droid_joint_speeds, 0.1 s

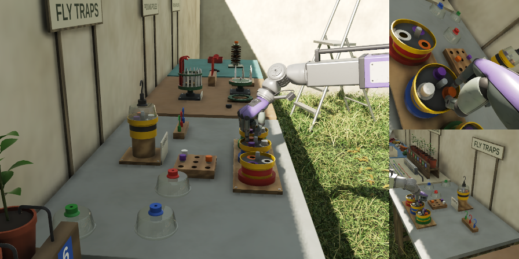R joints 28 82 138 35 -64 -68, 684 -216 85, 1 0 -100, 87 50 1, 1, tips 16 32 121, 16 64 122, 7 33 70, -8 29 65, -16 31 56. Torso joints 672. Base. Camera 822 1071 521, 4 -95 -30, -100 -4 0

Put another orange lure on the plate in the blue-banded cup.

[-0.01, 0.00, 0.000, 0.00, 0.00, 0.01, 0.99, 0.011, -0.011, 0.000, 0.000, 0.000, 0.000, 0.000, 0.000, 0.000, 0.000, 0.000, 0.000, 0.000, 0.000, 0.000, 0.000, 0.000, 0.000, 0.00]
